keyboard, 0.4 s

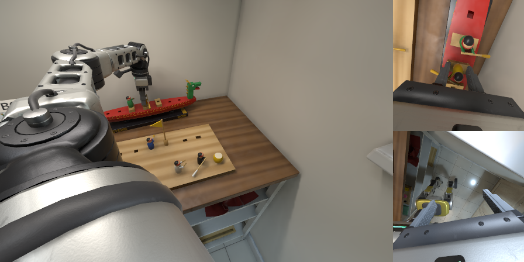R 318 75 -100, 0 100 0, 83 0 -56, 110. L -251 370 634, -11 99 -4, -37 0 93, 38. Base. Head 52 42. Camera 480, 0 66 75, 100 0 0

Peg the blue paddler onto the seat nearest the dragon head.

L> d6 r49 s3
